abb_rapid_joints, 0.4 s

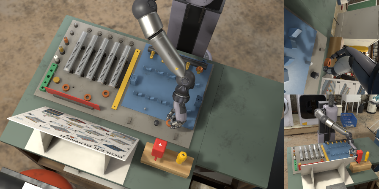R joints 101 4 56 73 -122 -47 40, 628 61 69, 34 -42 -84, 74 67 -3, 14, tips 13 21 104, 13 57 105, 5 37 55, -9 35 49. Torso joints 821. Base. Camera 1071 61 1344, -37 -11 -92, -33 94 3
MoveAbsJ [101.1,3.9,56.0,73.3,-122.4,-47.0,40.1], vmax, fine, tool0;
g_MoveTo 13.8;
Set_thumb [12.6,20.6,104.5];
Set_index [13.2,57.0,105.5];
Set_middle [5.3,37.0,54.6];
Set_ring [-8.7,35.1,48.9];
Set_torso [821.2];
Set_base [0.0,0.0,0.0];

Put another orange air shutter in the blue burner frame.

MoveAbsJ [99.0,21.0,69.0,83.2,-83.6,-43.1,0.6], vmax, fine, tool0;
g_MoveTo 0.1;
Set_thumb [13.6,34.7,100.7];
Set_index [15.0,41.6,100.6];
Set_middle [5.3,38.0,52.9];
Set_ring [-8.7,36.0,47.2];
Set_torso [818.8];
